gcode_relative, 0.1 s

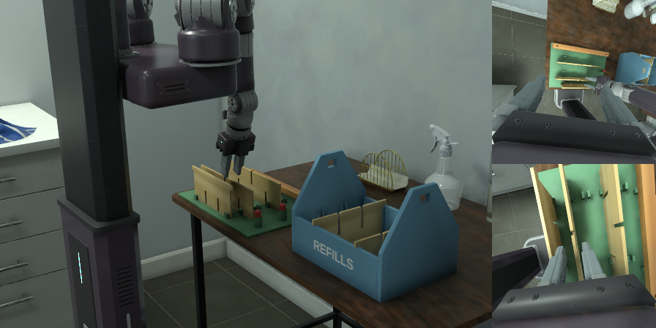R 291 102 121, 2 34 -94, 100 -5 0, 30. L 351 305 447, 25 -31 -92, -13 -95 28, 94. Base. Camera -675 -1377 701, 54 79 -30, 82 -57 -3

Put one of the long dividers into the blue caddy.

T1 G91 G1 X0.1 Y1.4 Z-6.3
